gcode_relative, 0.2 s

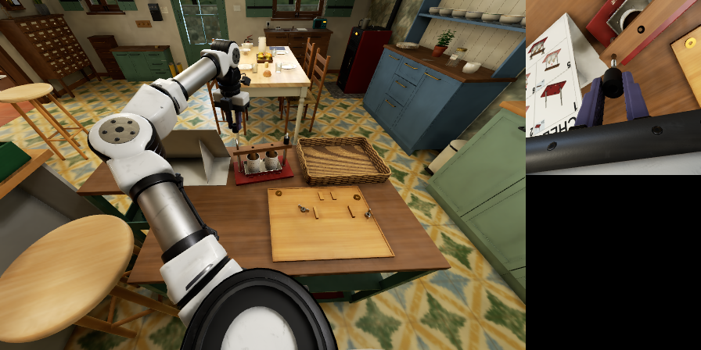R 833 76 260, 0 0 -100, -39 -92 0, 23. Base. Camera 250 -3 610, 68 -3 -73, -4 -100 0

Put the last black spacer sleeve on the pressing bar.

G91 G1 X-0.4 Y0.4 Z-5.8 A0.0 B0.0 C0.0 S0.5
